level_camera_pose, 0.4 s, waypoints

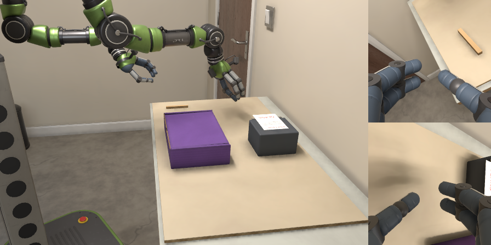R 186 429 1153, 51 76 -39, 27 -58 -77, 24, tips 0 -21 146, 12 19 147, -12 20 147. L -143 409 1346, 83 56 6, -27 49 -83, 20, tips 0 19 146, 12 -18 147, -12 -18 146. Base. Camera 1389, -1 42 91, 100 2 0
R547607538551576461527442423024t500500500i500500500m500500500 L464602587583556506473549417020t500500500i500500500m500500500 B500500500

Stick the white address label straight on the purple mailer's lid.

R554610511552546428506414450023 L464602587583556506473548417020
